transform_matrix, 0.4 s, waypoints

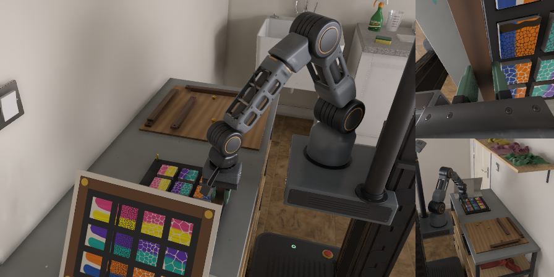R 355 312 59, 0 0 -100, 100 1 0, 25. Base. Camera 221 1071 737, 19 -82 -54, -97 -25 4
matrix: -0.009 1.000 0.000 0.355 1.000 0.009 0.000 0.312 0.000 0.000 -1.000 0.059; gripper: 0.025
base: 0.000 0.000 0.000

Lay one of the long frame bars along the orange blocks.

matrix: -0.003 1.000 0.002 0.355 1.000 0.003 -0.001 0.312 -0.001 0.002 -1.000 0.038; gripper: 0.000
